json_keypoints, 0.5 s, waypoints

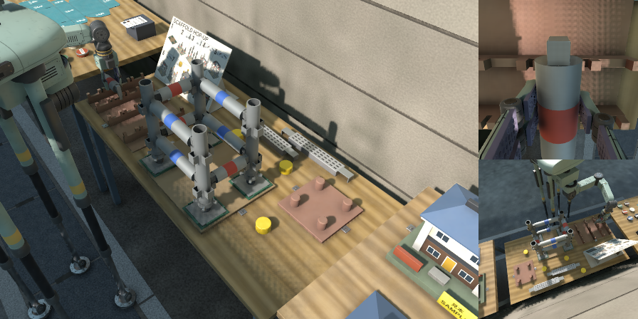R 602 201 778, 0 0 -100, -95 31 0, 41. Base. Camera -365 -1079 1770, 61 39 -69, 54 -84 0
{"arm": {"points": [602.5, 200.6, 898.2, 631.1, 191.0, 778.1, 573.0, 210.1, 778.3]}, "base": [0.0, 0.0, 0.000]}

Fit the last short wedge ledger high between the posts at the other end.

{"arm": {"points": [569.5, 99.4, 1046.4, 593.7, 91.5, 926.3, 544.5, 107.7, 926.5]}, "base": [0.1, 0.0, 0.000]}
